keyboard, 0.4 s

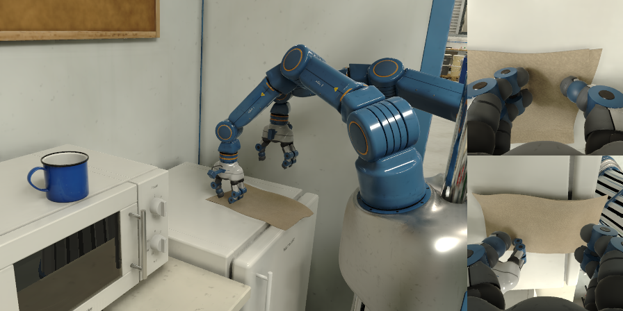R 157 427 1309, -2 100 -5, 80 -1 -60, 75, tips 0 -50 116, 15 47 118, -16 48 118. L 6 547 1277, 2 100 1, -80 1 60, 32, tips 0 28 116, 15 -26 117, -15 -26 117. Camera 1426, 1 31 95, 100 -5 0

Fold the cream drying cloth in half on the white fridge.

L> f8
